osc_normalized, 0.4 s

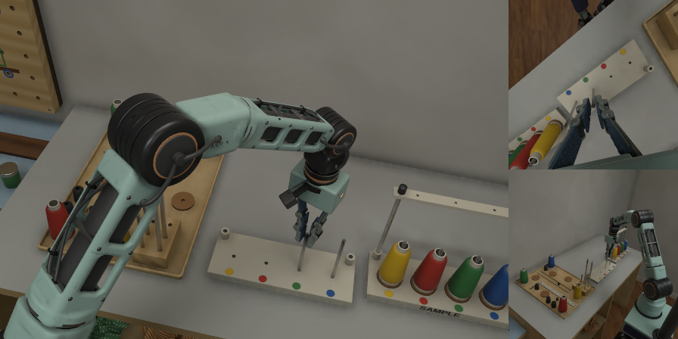R 476 -333 154, -1 1 -100, 37 93 0, 14. Base. Camera -209 -309 1028, 69 10 -72, 20 -98 6

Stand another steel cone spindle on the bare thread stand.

[-0.001, 0.003, 0.116, 0.000, 0.000, 0.000, 0.64, 0.000, 0.000, 0.000]
